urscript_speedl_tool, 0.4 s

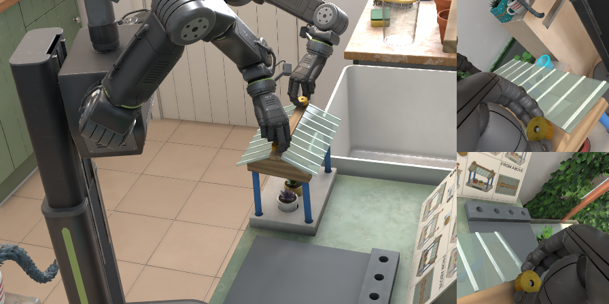R 44 809 1299, 0 100 0, 33 0 -94, 19, tips 12 23 104, 20 54 105, 5 56 105, -8 36 47, -18 35 42. L 113 809 1498, 0 100 0, 71 0 71, 20, tips 12 -23 104, 20 -56 105, 5 -55 105, -9 -36 47, -18 -35 43. Base. Camera 1043, -5 53 84, 100 8 0

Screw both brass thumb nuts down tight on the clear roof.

speedl(in_tool([0.001, 0.001, -0.001, 0.00, 0.00, -0.78]), a=5) # right
rq_move(174) # right
set_thumb([0.000, -0.015, 0.001]) # right
set_index([0.000, 0.013, 0.001]) # right
set_middle([0.000, 0.013, 0.001]) # right
set_ring([0.000, 0.000, 0.000]) # right
set_little([0.000, 0.000, 0.000]) # right
speedl(in_tool([0.002, 0.001, -0.002, 0.00, 0.01, -0.77]), a=5) # left
rq_move(171) # left
set_thumb([0.000, 0.013, 0.001]) # left
set_index([0.001, -0.013, 0.000]) # left
set_middle([0.000, -0.011, 0.000]) # left
set_ring([0.001, 0.003, 0.001]) # left
set_little([0.000, 0.000, 0.000]) # left
set_base([0.000, 0.000, 0.000])
